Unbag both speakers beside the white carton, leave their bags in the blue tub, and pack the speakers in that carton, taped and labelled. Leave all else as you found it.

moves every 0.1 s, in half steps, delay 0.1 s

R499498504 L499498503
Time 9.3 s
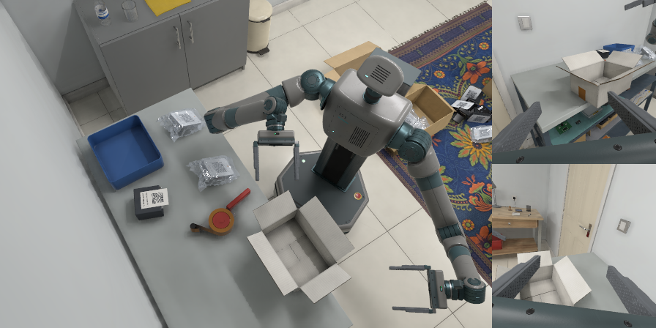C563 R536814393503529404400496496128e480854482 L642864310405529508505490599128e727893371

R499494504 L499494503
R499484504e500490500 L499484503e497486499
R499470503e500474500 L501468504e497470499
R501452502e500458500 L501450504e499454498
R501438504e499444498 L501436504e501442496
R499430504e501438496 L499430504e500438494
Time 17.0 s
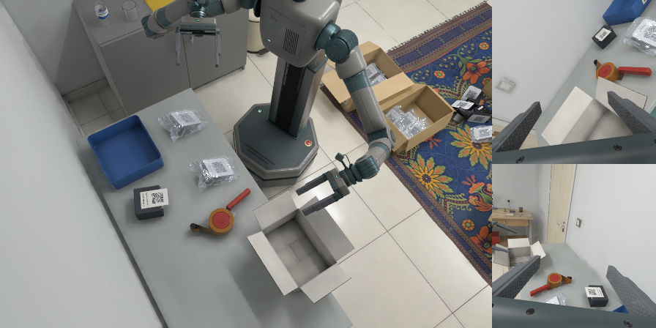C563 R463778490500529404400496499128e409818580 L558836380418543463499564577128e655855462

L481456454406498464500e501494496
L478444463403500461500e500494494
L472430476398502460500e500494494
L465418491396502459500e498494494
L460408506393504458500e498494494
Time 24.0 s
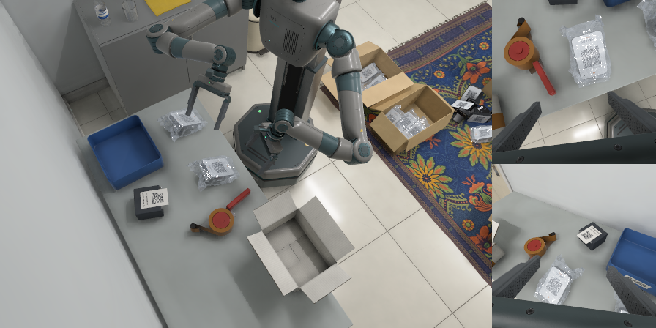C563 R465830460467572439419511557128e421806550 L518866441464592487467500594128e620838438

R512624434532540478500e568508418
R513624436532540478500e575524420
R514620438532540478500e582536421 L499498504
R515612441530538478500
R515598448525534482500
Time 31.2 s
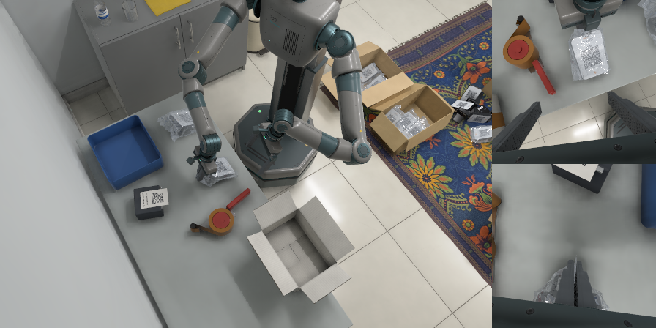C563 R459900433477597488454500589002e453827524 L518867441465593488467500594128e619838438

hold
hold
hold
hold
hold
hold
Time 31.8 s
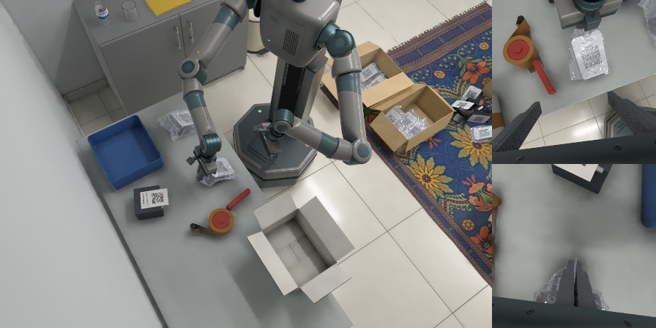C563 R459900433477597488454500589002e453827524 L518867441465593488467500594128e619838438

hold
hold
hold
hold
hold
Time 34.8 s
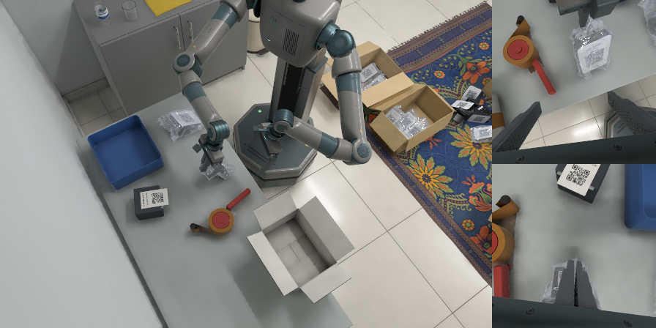C563 R464880436472595486453500588002e449819524 L518867441465593488467500594128e619838438

R491446499
R486452497 L494502506
R481460494499500503500 L489510510500498500500
R476470492 L475522518499496503500
R471482489 L464534524499492503500
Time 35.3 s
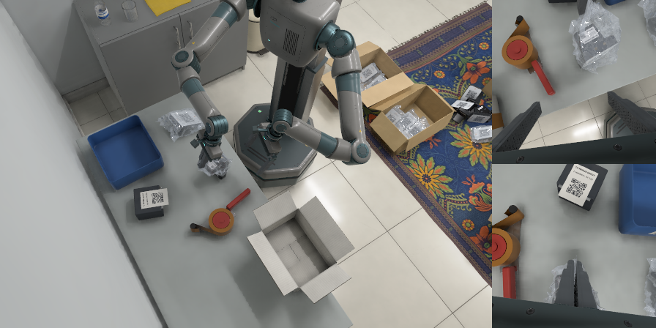C563 R462871435472595485453500588002e448813524 L517868441465593488467500594128e618838438

R467500486499500503500 L450544533498490505500
R467512486 L440554539498488505500
R470524488497500503500 L435558543496486506500
R475528490 L433560544496486506500
R483526494 L438556542496488506500
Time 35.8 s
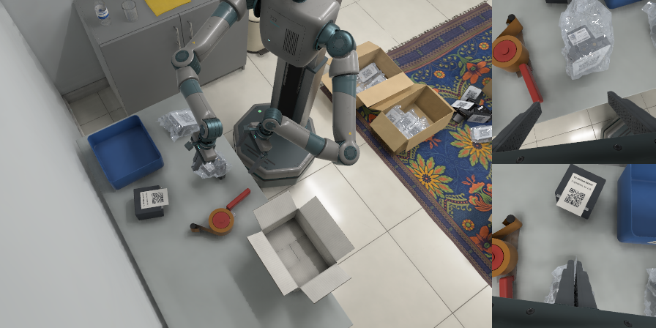C563 R456872432470594485453500588002e448812523 L507878447463591484460500591128e610846441

R488518496 L447548536498488505500
R494510500 L459536528
L471524521499494504500
R499500503 L483512512
hold
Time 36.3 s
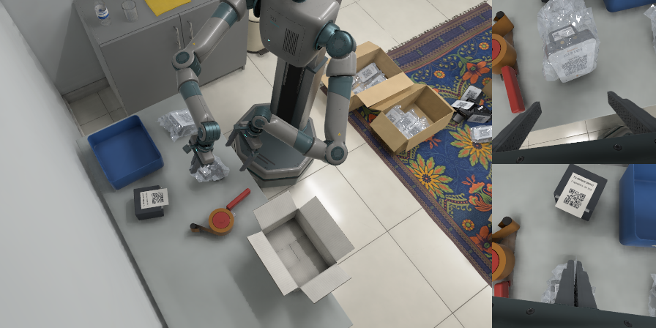C563 R454876431470594484453500588002e448814523 L498886453462590480454500589128e601854446

hold
hold
hold
hold
hold
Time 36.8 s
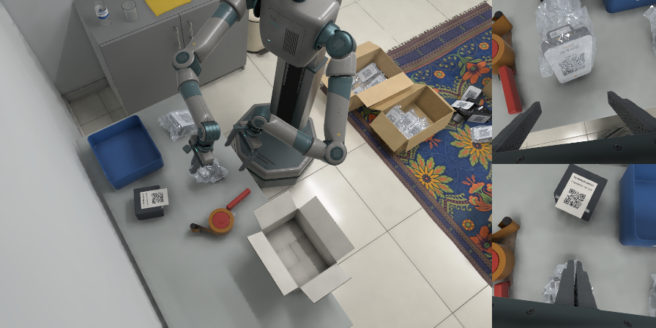C563 R454876431470594484453500588002e448814523 L497887453461590480453500588128e600855446

hold
hold
hold
hold
hold
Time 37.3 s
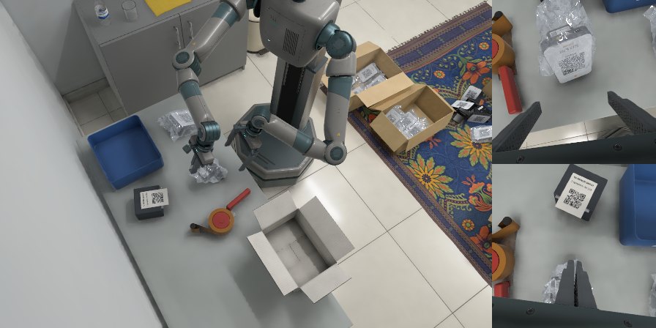C563 R454876431470594484453500588002e448814523 L497887453461590480453500588128e600855446

hold
hold
hold
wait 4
L494502500498498501500
L487508498497496503500
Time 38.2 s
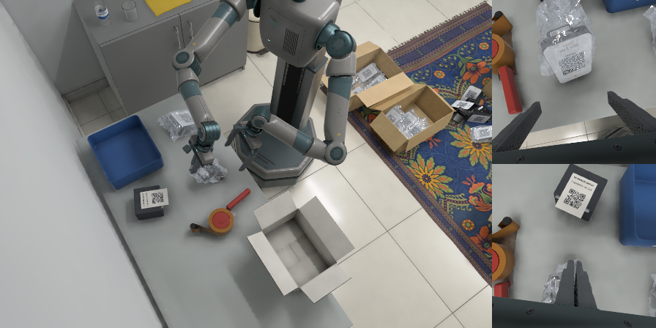C563 R454876431470594484453500588002e448814523 L497887453461590480453500588128e600855446

L474518492494490506500
L460528489491486512500
L446536481488480515500
L437542478486478520500
L434546477486476520500
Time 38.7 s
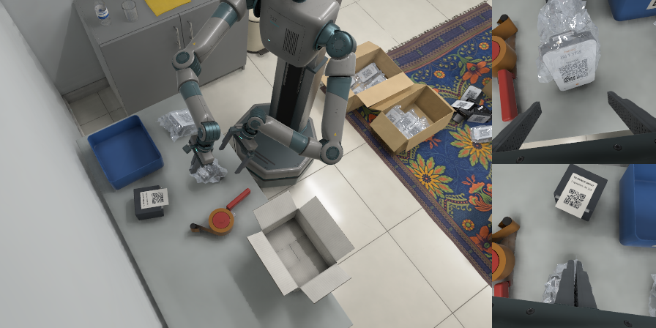C563 R454876431470594484453500588002e448814523 L491892451458586472446501584128e598859449

L436548476486478520500
L442548476488482515500
L449546478491486512500
L461542480
L470536483
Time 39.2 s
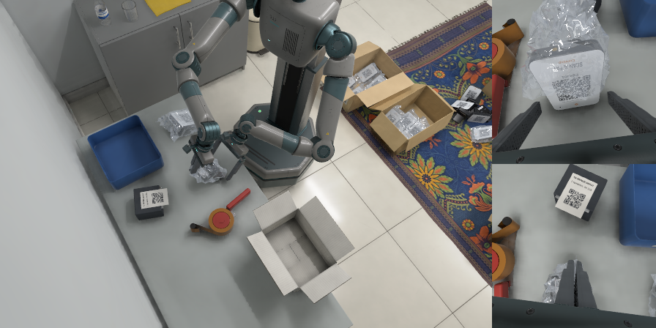C563 R454876431470594484453500588002e448814523 L479901446454579461435500576128e592867456

L480526486497498503500
L486518490
hold
hold
hold
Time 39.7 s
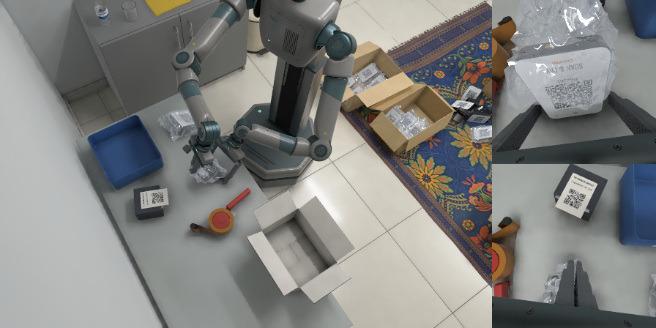C563 R454876431470594484453500588002e448814523 L475906443453578459434500575128e590869459

L501498502500500500460
L501498502500500500460
L501498502500500500469
hold
hold
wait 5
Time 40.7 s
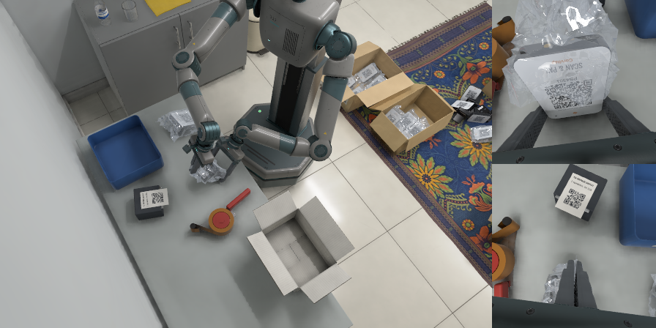C563 R454876431470594484453500588002e448814523 L475907443453578459434500575095e590869459

hold
R501494502
R498490501
R496482499
R495474498
R492462495500498500500
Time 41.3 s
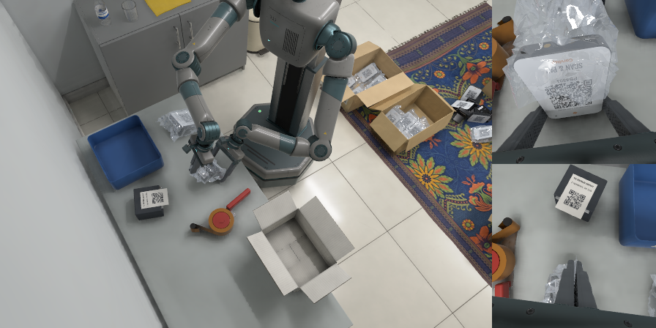C563 R453875430470594484453500588002e449813523 L475907443453578459434500575095e590869459

R488450491500496500500
R483438489501492502500
R482428485499488503500
R481420482499484503500
R478414480497482503500
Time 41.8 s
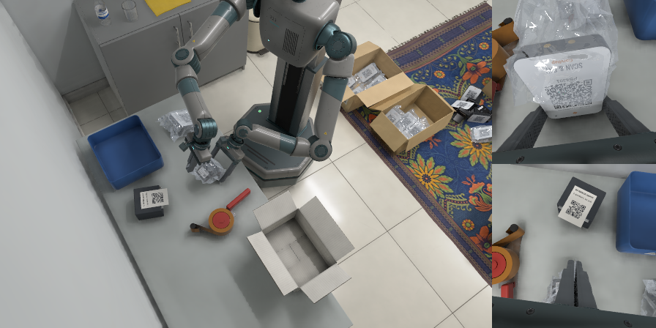C563 R451866428470594483450500587002e449808522 L475906443452577458434500575095e590869459

R475410479497480503500
R478412480496480501500
R479420484498482501500
R482430485499484503500
R486448490499488503500
